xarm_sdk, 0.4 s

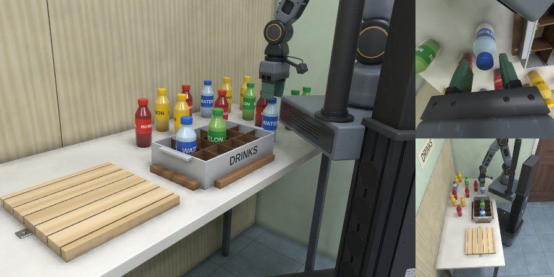R 258 188 158, 0 0 -100, -61 79 0, 48. Base. Camera -778 630 388, 92 -21 -33, -21 -98 4
arm.set_servo_cartesian([258.4, 188.5, 157.6, -179.9, 0.1, -142.6])
arm.set_gripper_position(433)
base.move(0.0, 0.0, 0.0)

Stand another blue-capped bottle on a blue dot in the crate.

arm.set_servo_cartesian([259.0, 189.2, 134.8, -179.8, 0.2, -142.7])
arm.set_gripper_position(363)
base.move(0.2, 0.0, 0.0)
